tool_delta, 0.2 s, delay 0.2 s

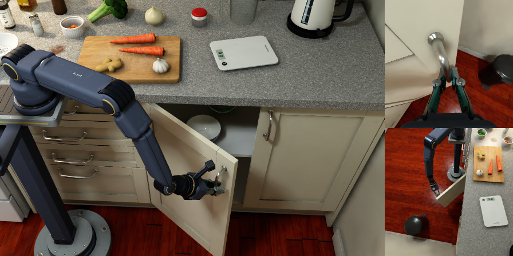R 82 1059 696, 69 63 36, 46 1 -89, 10. Camera 1278, 0 74 67, 100 0 0

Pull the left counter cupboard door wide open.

R436511422491496507490
